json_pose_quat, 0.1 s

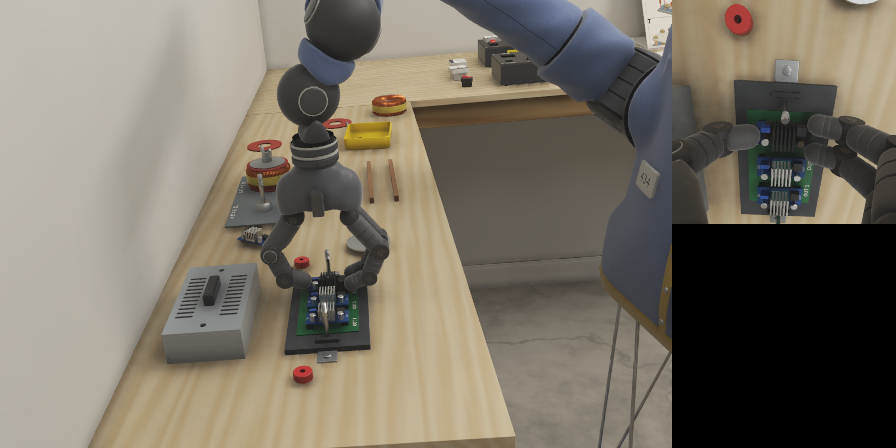R 664 30 20, 0 0 -100, -98 18 0, 44, tips 0 -35 159, 15 31 160, -15 32 160. Camera 756 906 494, -11 -91 -40, -98 16 -9
{"arm": {"position": [0.664, 0.030, 0.020], "rotation": [0.001, 0.640, -0.769, 0.000], "gripper": 0.044, "thumb": [0.000, -0.035, 0.159], "index": [0.015, 0.031, 0.160], "middle": [-0.015, 0.032, 0.160]}}

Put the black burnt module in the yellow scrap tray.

{"arm": {"position": [0.664, 0.029, 0.030], "rotation": [0.002, 0.639, -0.769, -0.001], "gripper": 0.029, "thumb": [0.000, -0.032, 0.158], "index": [0.015, 0.029, 0.159], "middle": [-0.015, 0.030, 0.159]}}
